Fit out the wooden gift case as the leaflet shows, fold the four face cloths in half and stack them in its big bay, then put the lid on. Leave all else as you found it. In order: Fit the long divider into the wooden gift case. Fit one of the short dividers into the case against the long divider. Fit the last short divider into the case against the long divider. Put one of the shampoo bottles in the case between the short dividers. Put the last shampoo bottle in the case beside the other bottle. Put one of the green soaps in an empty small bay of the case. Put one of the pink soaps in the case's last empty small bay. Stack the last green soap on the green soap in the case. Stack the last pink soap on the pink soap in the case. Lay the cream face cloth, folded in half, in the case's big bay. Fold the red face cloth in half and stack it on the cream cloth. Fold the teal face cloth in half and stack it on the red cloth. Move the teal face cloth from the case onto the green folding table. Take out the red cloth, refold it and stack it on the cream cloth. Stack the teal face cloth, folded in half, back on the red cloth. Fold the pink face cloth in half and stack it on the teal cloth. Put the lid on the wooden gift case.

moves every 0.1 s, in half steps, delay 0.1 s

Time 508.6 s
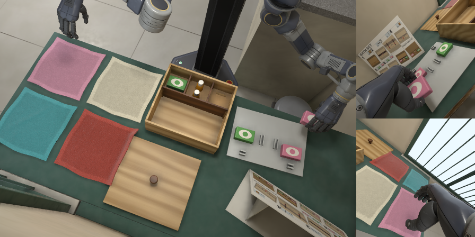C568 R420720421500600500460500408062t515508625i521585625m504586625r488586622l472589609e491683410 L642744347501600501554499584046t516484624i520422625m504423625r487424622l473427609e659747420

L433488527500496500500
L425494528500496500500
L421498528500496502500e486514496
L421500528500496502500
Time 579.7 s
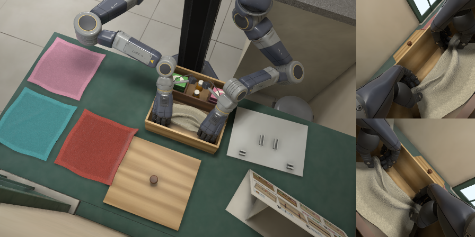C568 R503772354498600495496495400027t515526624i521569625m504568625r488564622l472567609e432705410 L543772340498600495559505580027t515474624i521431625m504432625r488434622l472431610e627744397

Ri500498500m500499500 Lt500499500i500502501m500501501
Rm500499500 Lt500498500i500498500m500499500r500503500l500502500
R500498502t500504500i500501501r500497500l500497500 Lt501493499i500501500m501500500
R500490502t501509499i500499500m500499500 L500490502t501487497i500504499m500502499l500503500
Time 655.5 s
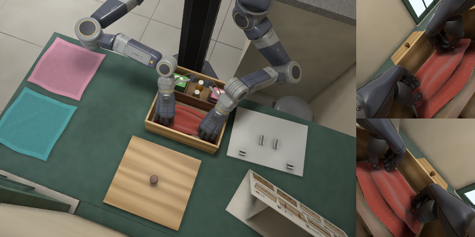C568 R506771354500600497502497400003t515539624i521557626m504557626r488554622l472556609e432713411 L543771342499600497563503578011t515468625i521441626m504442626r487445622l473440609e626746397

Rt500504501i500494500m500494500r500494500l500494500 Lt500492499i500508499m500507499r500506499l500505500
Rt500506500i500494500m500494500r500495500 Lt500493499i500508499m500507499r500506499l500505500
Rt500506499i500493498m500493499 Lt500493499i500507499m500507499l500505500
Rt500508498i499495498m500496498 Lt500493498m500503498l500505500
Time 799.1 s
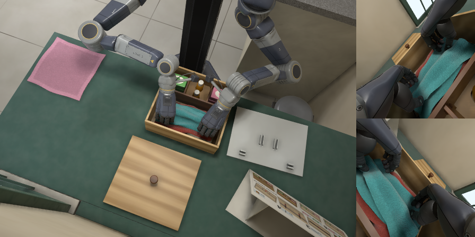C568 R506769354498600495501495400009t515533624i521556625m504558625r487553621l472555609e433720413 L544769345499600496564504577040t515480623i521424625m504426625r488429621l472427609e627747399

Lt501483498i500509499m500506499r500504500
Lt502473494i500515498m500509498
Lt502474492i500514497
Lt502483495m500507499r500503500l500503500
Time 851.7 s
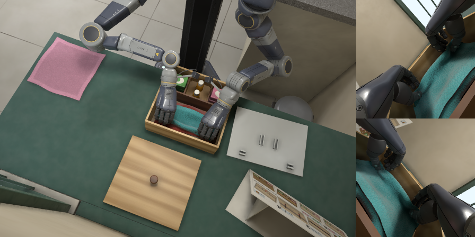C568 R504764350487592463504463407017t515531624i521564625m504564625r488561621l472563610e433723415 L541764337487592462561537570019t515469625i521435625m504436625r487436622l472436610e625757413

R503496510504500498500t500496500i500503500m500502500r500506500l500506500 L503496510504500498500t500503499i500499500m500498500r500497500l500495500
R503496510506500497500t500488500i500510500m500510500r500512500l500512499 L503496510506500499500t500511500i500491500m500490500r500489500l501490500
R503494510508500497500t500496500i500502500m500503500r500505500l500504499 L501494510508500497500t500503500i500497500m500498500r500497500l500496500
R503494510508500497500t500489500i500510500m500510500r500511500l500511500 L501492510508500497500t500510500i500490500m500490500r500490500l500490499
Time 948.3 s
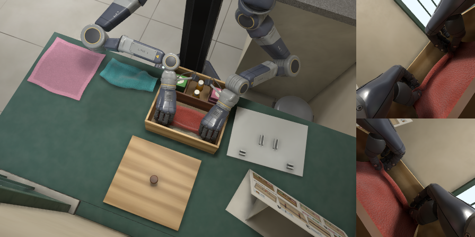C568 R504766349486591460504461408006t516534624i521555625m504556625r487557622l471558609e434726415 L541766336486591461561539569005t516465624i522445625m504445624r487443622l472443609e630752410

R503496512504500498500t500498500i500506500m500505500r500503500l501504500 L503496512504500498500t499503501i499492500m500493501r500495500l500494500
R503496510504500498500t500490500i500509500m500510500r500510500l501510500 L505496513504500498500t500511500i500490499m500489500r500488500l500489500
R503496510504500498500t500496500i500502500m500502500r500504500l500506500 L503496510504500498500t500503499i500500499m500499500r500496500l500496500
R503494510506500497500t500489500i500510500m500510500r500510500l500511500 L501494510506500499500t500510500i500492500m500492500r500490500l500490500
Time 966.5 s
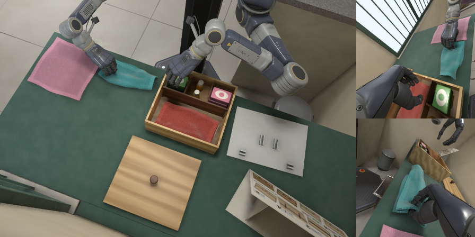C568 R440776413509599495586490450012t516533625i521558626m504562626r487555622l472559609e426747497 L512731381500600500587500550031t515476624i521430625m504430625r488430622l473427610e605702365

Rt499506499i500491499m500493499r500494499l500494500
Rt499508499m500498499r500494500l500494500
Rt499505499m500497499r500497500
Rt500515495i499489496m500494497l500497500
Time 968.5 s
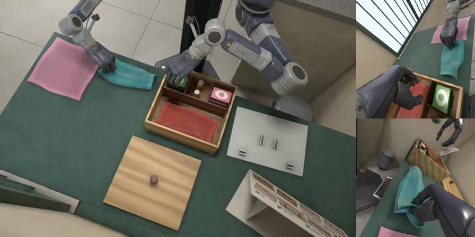C568 R440770413507600496586492449002t516538624i522555627m505557625r487548622l472550610e424744496 L512731381500600500587500550031t515476624i521430625m504430625r488430622l473427610e605702365

R506474499502500504500
R506474499502500504500
R506476501l501499500
R506478501502500502500
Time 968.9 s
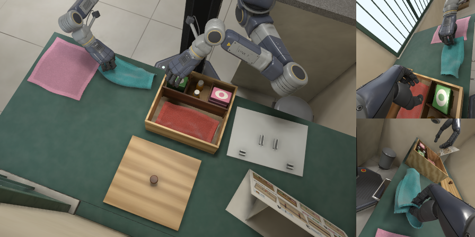C568 R441765412503600498586496449002t516538624i522555627m504556625r487548622l472550610e421741495 L512731381500600500587500550031t515476624i521430625m504430625r488430622l473427610e605702365

R504482500
R502486500502500502500
R502492500
hold
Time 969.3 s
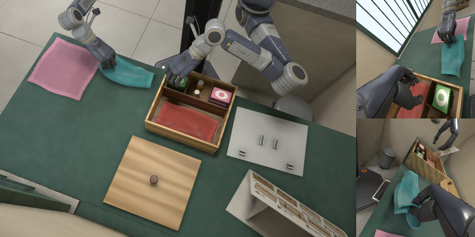C568 R441762412502600499586498449002t516538624i522555627m504556625r487548622l473549610e419739494 L512731381500600500587500550031t515476624i521430625m504430625r488430622l473427610e605702365

hold
hold
R506488499e490488497 L506500499
R512476497500498500500 L508502497500502500500
R517464494500498502500 L515500496500504500500
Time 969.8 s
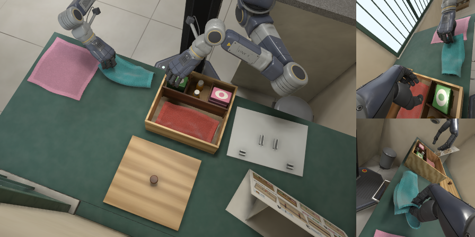C568 R442760412502600499586497449002t516538624i522555627m504556625r487548622l473549610e418737493 L513732381500600500587500550031t515476624i521430625m504430625r488430622l473427610e606703366

R519456492500498502500 L519496494500504500500
R521448490500498502500 L521496492500504500500
R523444488502498502500 L523496490500504500500
R526444487e473458467 L523494490500506502500
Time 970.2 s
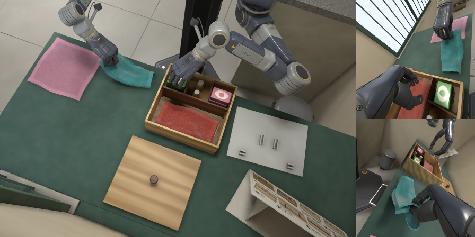C568 R446750410501600499587499450002t516538624i522555627m504556625r487548622l473549610e413731487 L516731379500600500588500547031t515476624i521430625m504430625r488430622l473427610e611705368

R526444487500498500500 L523494490
R526444487500496500500 L525496491500504500500
R526444487 L525496491500506498500
R526444485500498500500 L523494488500506500500
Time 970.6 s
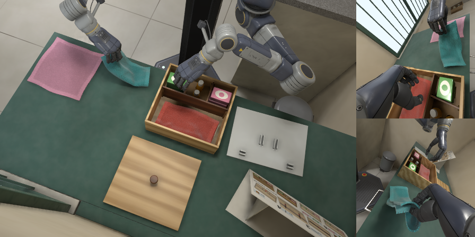C568 R451738406500600500588500452002t516538625i522555627m504556625r487548622l473549610e408723479 L521730377500600500590500544031t515476624i521430625m504430625r488430622l473427610e617708371

R526444485e486456462 L523494490500504500500
R526446485500498500500e488452462 L523496490500504500500
R526446485500496500500e490454461 L523496490500506500500
R524444482498496500500e495458455 L523496490500506500500
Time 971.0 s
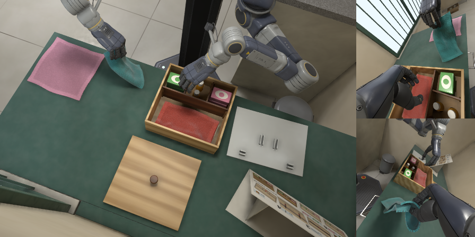C568 R456726403500600500589500454002t516538625i522555627m504556625r487548622l473549610e406713471 L526729374500600500592500540031t515476624i521430625m504430625r488430622l473427610e621711374

R522444482498496500500e497460457 L523494490500504500500
R518446484500494500500e498456460 L523496490500504500500
R516446484500494500500 L521496490500504500500
R514450483500494500500 L519496492500504500500
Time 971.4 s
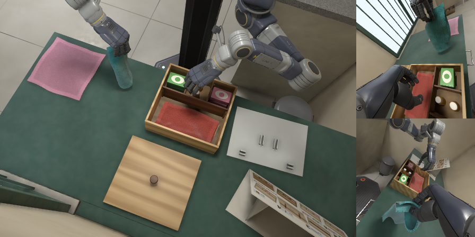C568 R460714399500600500590500457002t516538625i522555627m504556625r487548622l473549610e405703462 L531729372500600500593500537031t515476624i521430625m504430625r488430622l473427610e625713377

R512456485500494500500 L517496494500504500500
R509466489500496500500 L515496496500504500500
R507474493500496500500 L510496497e509496507
R504484496 L506498499
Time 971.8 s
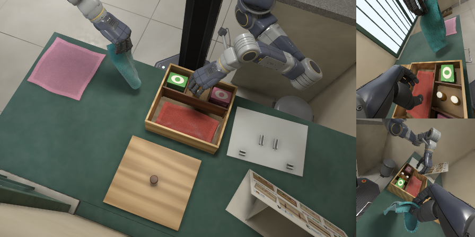C568 R463705395500600500592500460002t517538625i522555627m504556625r487548622l473549610e406698456 L534728370499600500594500534031t515476624i521430625m504430625r488430622l473427610e627714379

hold
hold
hold
hold
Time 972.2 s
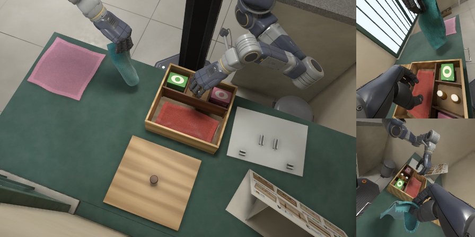C568 R463704395500600500592500461002t517538625i522555627m504556625r487548622l473549610e407697455 L534728370500600500594500534031t515476624i521430625m504430625r488430622l473427610e628714379

hold
R500500502
hold
R500500504
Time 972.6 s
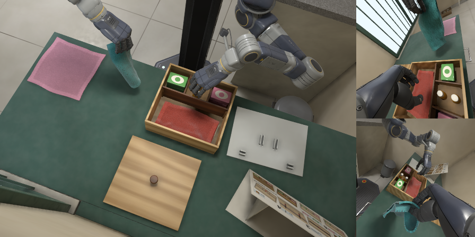C568 R463704395500600500592500461002t517538625i522555627m504556625r487548622l473549610e407698456 L534728370500600500594500534031t515476624i521430625m504430625r488430622l473427610e628714379

hold
hold
hold
hold
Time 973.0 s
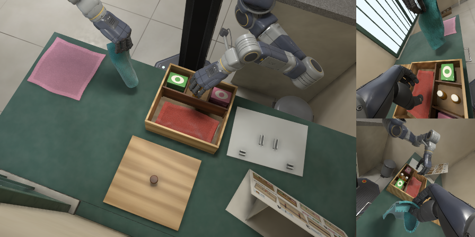C568 R463704395500600500592500461002t517538625i522555627m504556625r487548622l473549610e406698456 L534728370500600500594500534031t515476624i521430625m504430625r488430622l473427610e628714379

hold
hold
hold
hold
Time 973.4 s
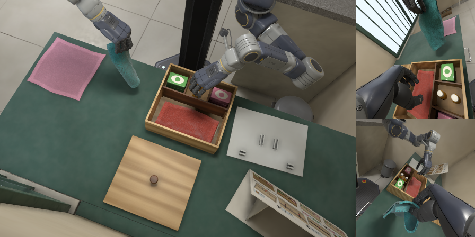C568 R463704395500600500592500461002t517538624i522555627m504556625r487548622l473549610e406698456 L534728370500600500594500534031t515476624i521430625m504430625r488430622l473427610e628714379

hold
hold
hold
hold
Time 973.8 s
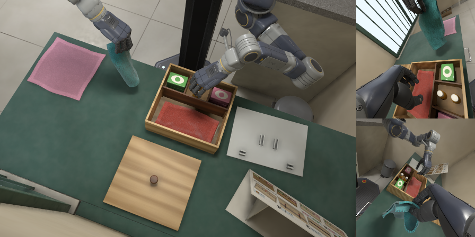C568 R463704395500600500592500461002t517538624i522555627m504556625r487548622l473549610e406698456 L534728370500600500594500534031t515476624i521430625m504430625r488430622l473427610e628714379

hold
hold
R502502502500502500500
R504504502500506500500
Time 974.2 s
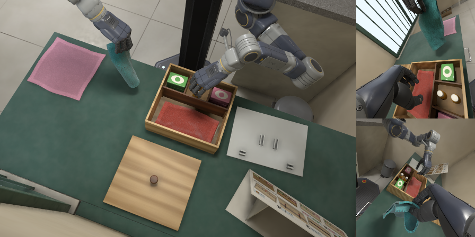C568 R463704395500600500592500461002t517538624i522555627m504556625r487548622l473549610e406698456 L534728370500600500594500534031t515476624i521430625m504430625r488430622l473427610e628714379

R506504503500508500500
R508504501498508500500
R508504501498510500500e499496510
R508504501500510500500e499492510
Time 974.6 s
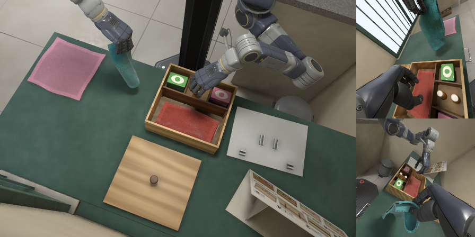C568 R464706395500600499590500456002t517538624i522555627m504556625r487548622l473549610e406698458 L534728370500600500594500534031t515476624i521430625m504430625r488430622l473427610e628714379

R510506499500512500500
R512508499500514500500
R512508499500514500500
R510506499500514500500
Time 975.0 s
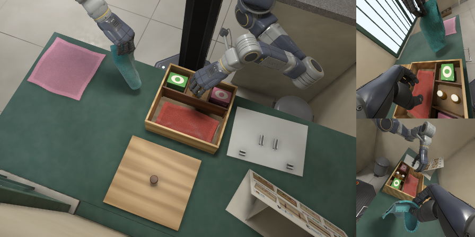C568 R466707394500600500585500447002t516538624i522555627m504556625r487548622l473549610e406697459 L534728370500600500594500534031t515476624i521430625m504430625r488430622l473427610e628714379

R512508499500516500500
R512508499498516500500
R512508499498516500500
R512508499500516500500
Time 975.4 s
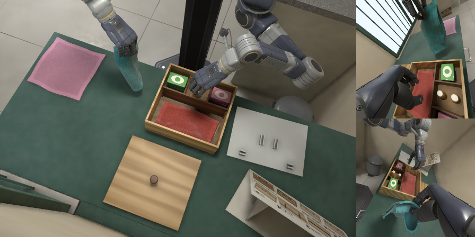C568 R468709394500600499578500438002t516538624i522555627m504556625r487548622l473549610e406696461 L534728370500600500594500534031t515476624i521430625m504430625r488430622l473427610e628714379

R512508499500516500500e501486508
R512510499500516500500
R512510499500516500500
R514508500498516500500
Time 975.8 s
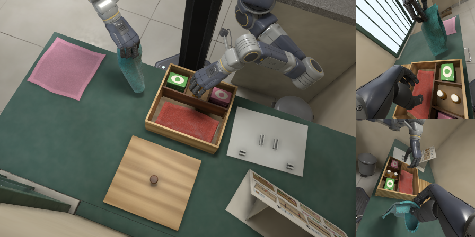C568 R471711393500600500570500428002t515539624i522554627m504556625r487548622l473549610e406694463 L534728370500600500594500534031t515476624i521430625m504430625r488430622l473427610e628714379

R512508497498516500500
R512508499500516500500
R512508499500516500500
R512510499500516500500e501500490
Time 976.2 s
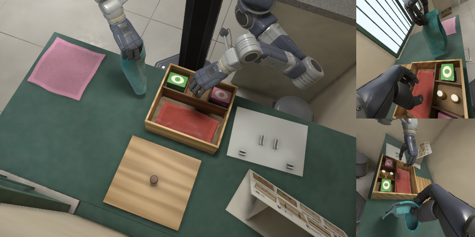C568 R473713392500600500560500420002t515539624i522554627m504556625r487548622l473549610e406691464 L534728370500600500594500534031t515476624i521430625m504430625r488430622l473427610e628714379

R512518499500516500500e500514484
R514526500500514500500
R514534502500514500500
R512538503498512500500
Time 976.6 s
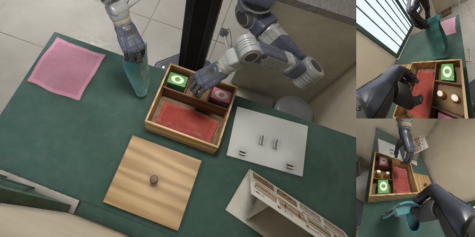C568 R476718391500600500551500414001t514539624i522554627m504556625r487548622l473549610e406693462 L534728370500600500594500534031t515476624i521430625m504430625r488430622l473427610e628714379

R504540504496508500500
R495540508496502498500
R487538511494496497500t504525489
R481536512494492497500e498552540
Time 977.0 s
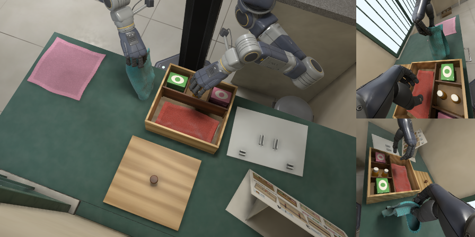C568 R476727392501600498547498412000t514540624i522554627m504556625r487548622l473549610e405700466 L534728370500600500594500534031t515476624i521430625m504430625r488430622l473427610e628714379

R474534513494488495500e501556548
R474532515492486495500e507558551
R472530517492488495500
R472530517494488495500
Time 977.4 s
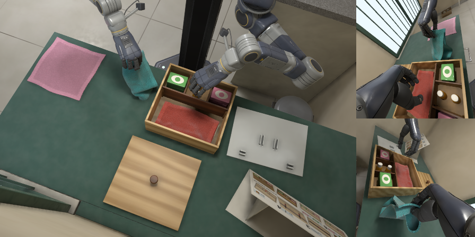C568 R471735395505600493554492417000t514540624i522555627m504556625r487548622l473549610e406713477 L534728370500600500594500534031t515476624i521430625m504430625r488430622l473427610e628714379

R472532517494488497500
R472532517494486497500
R472530515494486495500
R472530515494488495500
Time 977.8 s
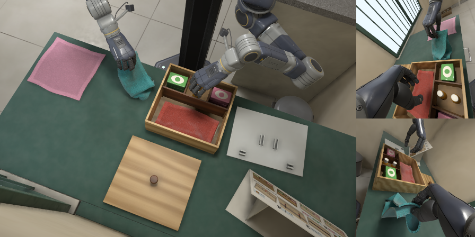C568 R465742398509599489562486423000t514540624i522555627m504556625r487548622l473549610e411725487 L534728370500600500594500534031t515476624i521430625m504430625r488430622l473427610e628714379

R470530517494488495500
R472530517494486495500e525534533
R472530517494486495500
R470530517494486495500
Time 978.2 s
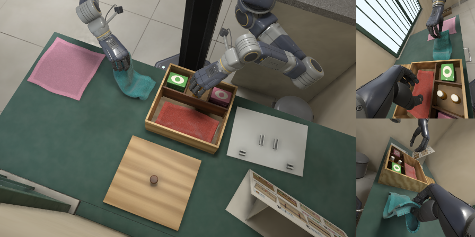C568 R458749401514598486568480430000t515540624i522555627m504555625r487548622l473549610e417733495 L534728370500600500594500534031t515476624i521430625m504430625r488430622l473427610e628714379

R470528515495486493500
R470528515495486493500
R470528517495486493500
R470530517496486496500
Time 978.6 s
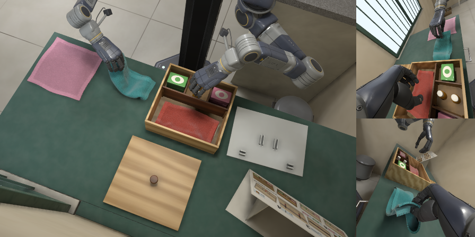C568 R452755404520597483574474438000t515540624i522555627m504555625r487548622l473549610e422740498 L534728370500600500594500534031t515476624i521430625m504430625r488430622l473427610e628714379

R472528517496486496500
R472528515495488493500e508510503
R472526515495488493500
R474524515496488496500
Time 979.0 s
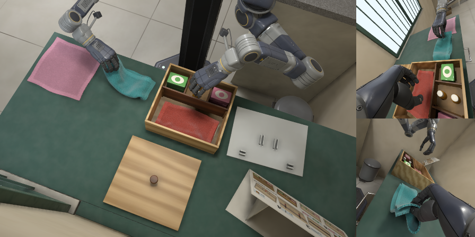C568 R446762407527595482578468447000t515540624i522555627m504555625r487548622l473549610e424743499 L534728370500600500594500534031t515476624i521430625m504430625r488430622l473427610e628714379

R476524514496490496500
R477524512496492496500
R479520512498494496500
R481518510498494496500
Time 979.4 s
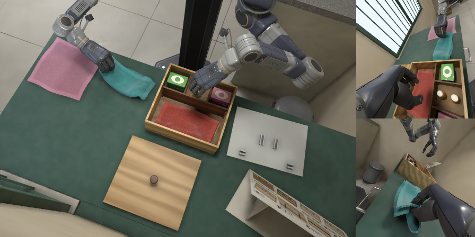C568 R440767410531593481581464453000t515540624i522555627m504555625r487548622l473549610e425745498 L534728370500600500594500534031t515476624i521430625m504430625r488430622l473427610e628714379

R483516508498494496500
R485514508498494496500
R489512507498496498500
R491510507498498498500
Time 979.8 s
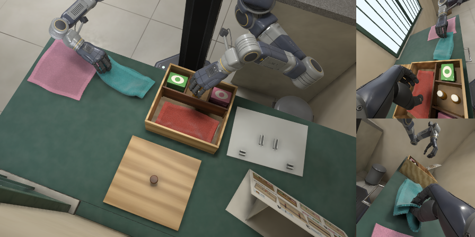C568 R437770411535592482581460457000t515540624i522555627m504555625r487548622l473549610e426746497 L534728370500600500594500534031t515476624i521430625m504430625r488430622l473427610e628714379

hold
hold
hold
Ri497480492
hold
